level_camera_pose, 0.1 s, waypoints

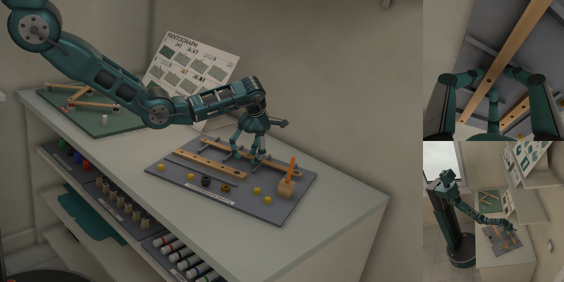R 185 583 1145, 0 100 0, -50 0 -87, 45, tips 0 -31 152, 27 15 153, -27 15 152. Base. Camera 1393, 5 43 90, 99 -12 0
R546646536500600500450500413045t500500500i500500500m500500500 B500500500

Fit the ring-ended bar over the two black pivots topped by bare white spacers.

R546646536500600500452500412034t500506500i494496500m504498500
